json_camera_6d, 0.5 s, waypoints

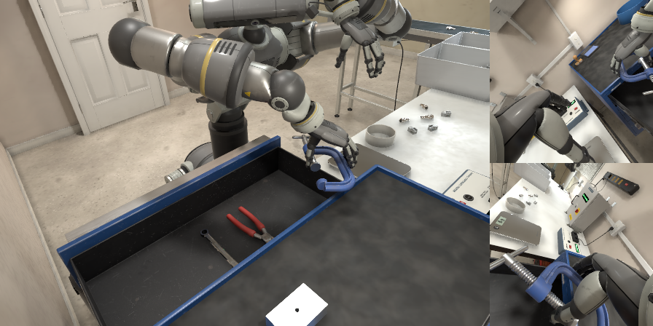R 178 -4 694, 6 81 58, 99 -11 4, 69, tips 14 0 105, 17 82 106, 3 82 106, -11 82 102, -23 79 90. L 268 -230 785, 7 81 58, -63 -41 65, 81, tips 13 10 103, 18 -89 104, 3 -90 105, -11 -90 102, -24 -88 86. Camera 614, -7 -81 -58
{"right": {"position": [0.178, -0.004, 0.694], "rotation": [-0.092, -0.578, 0.811, 0.994, -0.106, 0.037], "gripper": 0.069, "thumb": [0.014, 0.000, 0.105], "index": [0.017, 0.082, 0.106], "middle": [0.003, 0.082, 0.106], "ring": [-0.011, 0.082, 0.102], "little": [-0.023, 0.079, 0.090]}, "left": {"position": [0.268, -0.230, 0.785], "rotation": [-0.770, 0.414, -0.487, -0.635, -0.415, 0.652], "gripper": 0.081, "thumb": [0.013, 0.010, 0.103], "index": [0.018, -0.089, 0.104], "middle": [0.003, -0.090, 0.105], "ring": [-0.011, -0.090, 0.102], "little": [-0.024, -0.088, 0.086]}}

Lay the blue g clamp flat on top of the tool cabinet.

{"right": {"position": [0.247, 0.050, 0.610], "rotation": [0.273, -0.571, 0.774, 0.960, 0.107, -0.260], "gripper": 0.055, "thumb": [0.012, 0.035, 0.102], "index": [0.017, 0.060, 0.107], "middle": [0.003, 0.072, 0.105], "ring": [-0.011, 0.075, 0.103], "little": [-0.024, 0.079, 0.091]}, "left": {"position": [0.267, -0.230, 0.785], "rotation": [-0.769, 0.414, -0.487, -0.635, -0.415, 0.651], "gripper": 0.081, "thumb": [0.013, 0.010, 0.103], "index": [0.018, -0.089, 0.104], "middle": [0.003, -0.090, 0.105], "ring": [-0.011, -0.090, 0.102], "little": [-0.024, -0.088, 0.086]}}
